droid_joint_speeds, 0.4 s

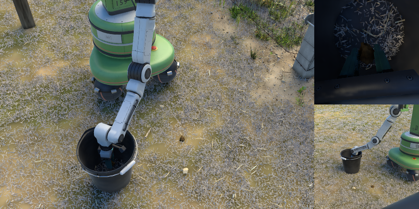R joints 32 23 23 43 -3 -58 70, 646 -365 82, 16 -3 -99, 83 -53 15, 33. Torso joints 8. Camera 1576 -503 1534, -61 27 -74, 41 91 -1

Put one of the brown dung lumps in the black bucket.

[0.28, 0.36, -0.21, -0.97, -0.07, 0.60, 0.06, 0.43, 0.000]
